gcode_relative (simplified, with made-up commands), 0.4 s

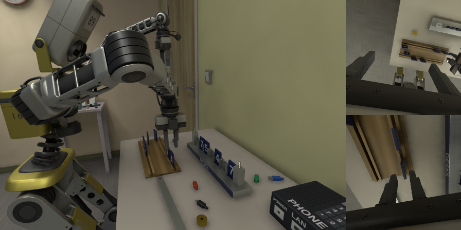R 421 -134 102, 0 0 -100, 100 2 0, 25. L 480 180 411, 0 0 -100, 0 -100 0, 110. Base. Camera 278 -754 392, 23 94 -26, 97 -25 -4

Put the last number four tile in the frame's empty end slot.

T1 G91 G1 X0.5 Y0.4 Z-27.2 A0.0 B0.0 C-0.5 S24.8
